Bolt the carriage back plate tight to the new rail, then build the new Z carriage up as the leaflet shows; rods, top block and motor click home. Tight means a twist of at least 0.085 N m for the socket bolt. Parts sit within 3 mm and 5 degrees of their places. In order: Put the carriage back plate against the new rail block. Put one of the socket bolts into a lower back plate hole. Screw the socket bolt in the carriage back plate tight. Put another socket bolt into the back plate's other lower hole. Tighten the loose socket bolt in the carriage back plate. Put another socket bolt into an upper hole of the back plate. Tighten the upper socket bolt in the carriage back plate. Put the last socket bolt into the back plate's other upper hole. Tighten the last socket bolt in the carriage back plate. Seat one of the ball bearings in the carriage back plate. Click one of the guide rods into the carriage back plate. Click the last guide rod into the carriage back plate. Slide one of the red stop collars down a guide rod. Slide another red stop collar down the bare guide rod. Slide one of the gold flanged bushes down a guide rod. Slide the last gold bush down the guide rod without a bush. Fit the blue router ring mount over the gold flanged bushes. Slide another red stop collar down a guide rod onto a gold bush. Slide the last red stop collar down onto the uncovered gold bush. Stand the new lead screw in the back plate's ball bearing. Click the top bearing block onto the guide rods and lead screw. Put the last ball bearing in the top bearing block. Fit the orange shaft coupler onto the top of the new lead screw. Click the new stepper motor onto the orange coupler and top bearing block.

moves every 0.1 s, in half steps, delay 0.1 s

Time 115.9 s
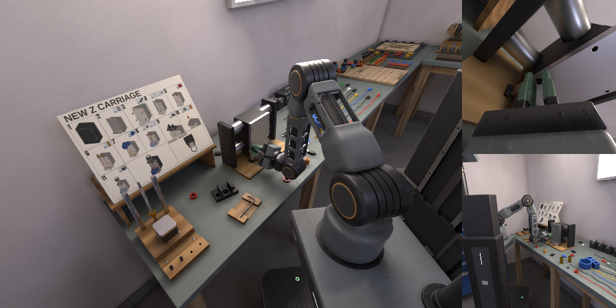C537 R513639440429501570525407526015e550554397

R500500500579500423500
R500500500578500425500
R500500500572500428485
R500500500549500450500
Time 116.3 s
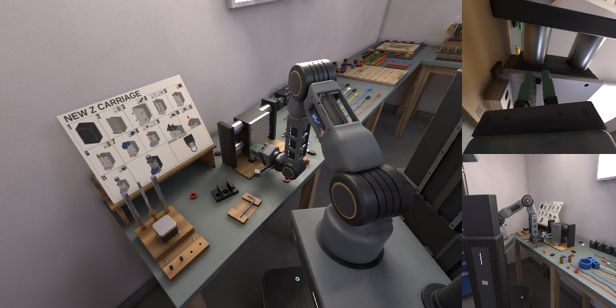C537 R513639440429501571465413466015e550555397

hold
R500500500477500524500
R500500500442500557500
R500500500426500572500
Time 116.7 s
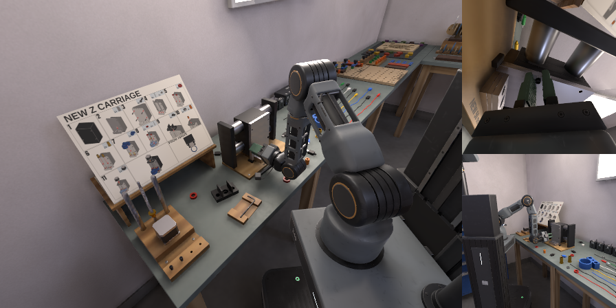C537 R513640440429501571468410469011e550555397

R498496498423500577500
R498498498423500577500
R498498498423500577500
R498498498423500577500
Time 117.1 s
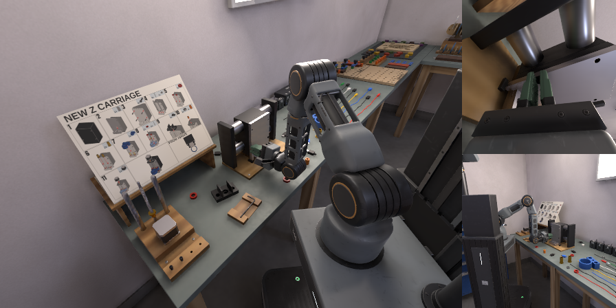C537 R513640440429501571522405524008e550555397

R498498498423500577500
R498498498423500577500
R498498498428500574510
R498498498451500550506
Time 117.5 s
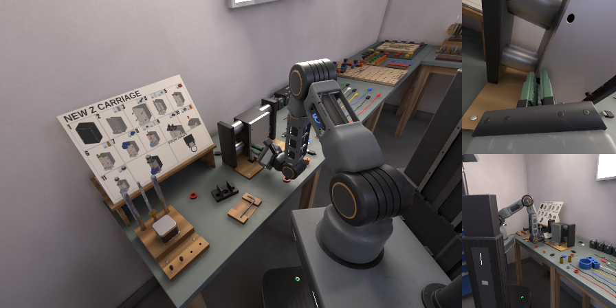C537 R513639440429501571563456564008e550554397

hold
R498500498523498478500
R500500498558498445500
R500500500574500428500
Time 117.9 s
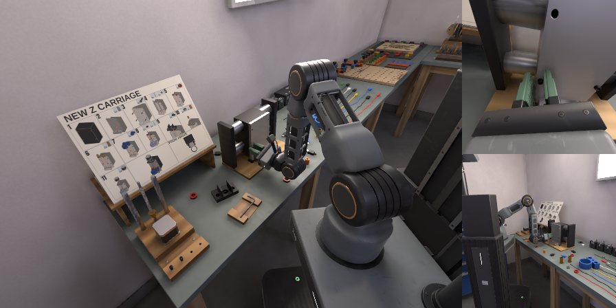C537 R513639440429501570564459565017e550554397

R500500500577500423500
R500500500577500423500
R502500500580500425500
R500500500580500425500
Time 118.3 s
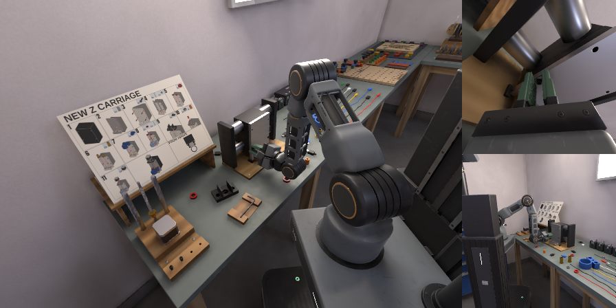C537 R513639440429500570518403519014e550555397

R500500500577500423500
R500500500577500423500
R500500500574500428486
R500500500551500452500
